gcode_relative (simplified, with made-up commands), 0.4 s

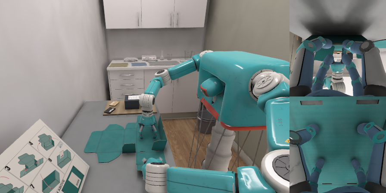R 450 -1 815, 0 0 -100, -71 70 0, 86, tips 0 -49 123, 51 0 123, 0 50 123, -48 0 123. L 443 281 856, 2 -75 -66, 70 49 -53, 27, tips 0 21 123, 22 0 123, 0 -20 123, -20 0 123. Base. Camera 476 745 1374, -2 -92 -40, -100 2 -1

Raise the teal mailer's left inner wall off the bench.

T1 G91 G1 X0.0 Y0.0 Z0.0 A0.0 B0.0 C0.0 S88.0
T1 M100 (index) -1.4 0.0 -0.1
T1 M100 (ring) -1.4 0.0 1.0
T2 G91 G1 X0.8 Y-31.9 Z12.0 A10.1 B0.2 C0.0 S25.9
T2 M100 (thumb) 0.0 -0.9 -0.6
T2 M100 (index) -2.1 0.0 -0.4
